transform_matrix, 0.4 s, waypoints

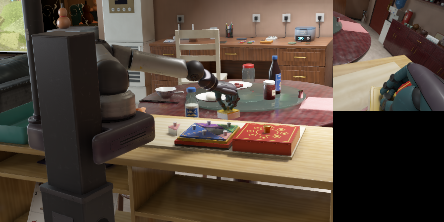R 709 -9 129, 35 8 -94, 74 -64 22, 5, tips 14 34 124, 24 53 125, 6 55 125, -10 42 57, -22 41 51. Base. Camera -996 -1000 639, 77 58 -26, 59 -80 -5
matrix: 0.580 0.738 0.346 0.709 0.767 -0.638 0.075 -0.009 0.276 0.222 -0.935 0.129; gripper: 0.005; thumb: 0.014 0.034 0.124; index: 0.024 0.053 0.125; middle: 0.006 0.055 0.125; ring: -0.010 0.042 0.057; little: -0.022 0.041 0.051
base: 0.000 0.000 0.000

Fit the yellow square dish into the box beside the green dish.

matrix: 0.712 0.611 0.347 0.633 0.649 -0.761 0.009 -0.018 0.270 0.219 -0.938 0.108; gripper: 0.000; thumb: 0.016 0.044 0.121; index: 0.022 0.046 0.123; middle: 0.005 0.051 0.123; ring: -0.011 0.043 0.056; little: -0.021 0.041 0.051
